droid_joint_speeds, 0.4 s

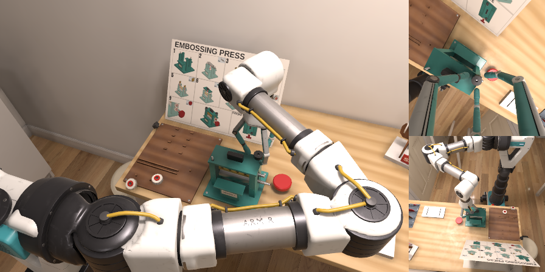R joints 89 71 -84 126 91 -94 143, 472 -330 154, 0 0 -100, 2 -100 0, 43, tips 0 -28 200, 24 14 199, -24 14 199. Torso joints 372. Base. Camera -126 -468 936, 59 30 -75, 35 -93 -9

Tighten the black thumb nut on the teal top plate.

[0.00, 0.00, 0.00, 0.00, 0.00, 0.01, -2.24, 0.75, 0.000, 0.000, 0.000, 0.000, 0.000, 0.000, 0.000, 0.000, 0.000, 0.001, 0.000, 0.000, 0.000]
